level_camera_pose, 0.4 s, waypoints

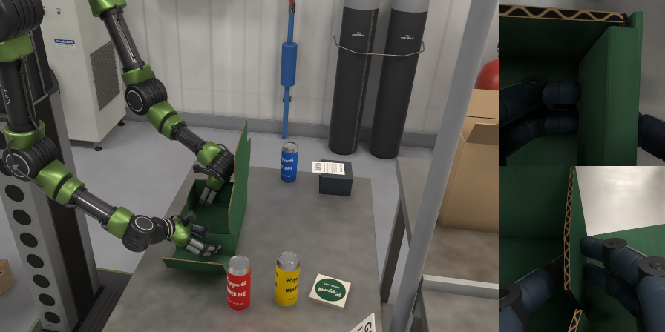R -87 904 1034, 86 51 3, 0 7 -100, 0, tips 0 -8 145, 12 6 146, -12 6 145. L -138 928 1297, -38 91 15, 20 -7 98, 5, tips 0 14 129, 12 -9 128, -12 -8 128. Base. Camera 943, 1 52 85, 100 -1 0
R478726509586551503500507400000t500500500i500500500m500500500 L466732574462591515520493598005t500500500i500500500m500500500 B500500500

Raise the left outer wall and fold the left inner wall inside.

R478728509589545504501508400000t500524486i500481490m500484493 L466734574459590510518497598000t500486491i500505496m500505496
